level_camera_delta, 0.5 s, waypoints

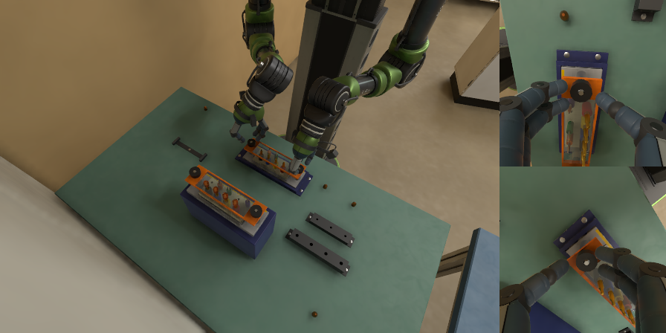R -12 663 525, 0 100 0, 94 0 33, 30, tips 0 -24 145, 12 22 146, -12 25 147. L 140 665 415, 0 100 0, -59 0 -80, 30, tips 0 23 145, 12 -25 146, -12 -22 146. Base. Camera 763, -1 85 53, 100 2 0

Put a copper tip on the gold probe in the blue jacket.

R423503594500525499504t500498501i500503500m500502500 L577530478500466500504t500503501i500500501m500496501 B500500500
